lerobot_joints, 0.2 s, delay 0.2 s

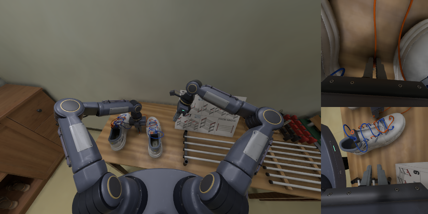R joints 37 61 81 96 -51 86 -21, 431 -90 997, -22 36 -91, 93 -19 -30, 13. L joints 25 61 42 96 -60 68 49, 449 156 819, -21 -2 -98, 2 -100 1, 7. Torso joints 526. Base. Head 0 49. Camera 52 0 1538, 66 0 -75, 0 -100 0
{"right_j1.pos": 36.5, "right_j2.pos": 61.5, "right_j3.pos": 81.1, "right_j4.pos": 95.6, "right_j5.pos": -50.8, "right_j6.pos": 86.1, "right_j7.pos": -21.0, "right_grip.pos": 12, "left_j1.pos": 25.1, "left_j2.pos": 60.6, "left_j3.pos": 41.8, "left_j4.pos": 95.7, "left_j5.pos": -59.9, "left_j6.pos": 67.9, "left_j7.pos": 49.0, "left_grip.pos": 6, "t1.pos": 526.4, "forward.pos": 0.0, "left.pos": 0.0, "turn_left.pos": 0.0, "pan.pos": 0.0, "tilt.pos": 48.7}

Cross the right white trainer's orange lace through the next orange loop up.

{"right_j1.pos": 36.5, "right_j2.pos": 61.4, "right_j3.pos": 81.1, "right_j4.pos": 95.6, "right_j5.pos": -50.8, "right_j6.pos": 86.1, "right_j7.pos": -21.0, "right_grip.pos": 12, "left_j1.pos": 26.2, "left_j2.pos": 56.5, "left_j3.pos": 43.4, "left_j4.pos": 95.8, "left_j5.pos": -52.8, "left_j6.pos": 68.9, "left_j7.pos": 61.4, "left_grip.pos": 0, "t1.pos": 526.3, "forward.pos": -0.1, "left.pos": 0.0, "turn_left.pos": 0.0, "pan.pos": 0.0, "tilt.pos": 48.7}
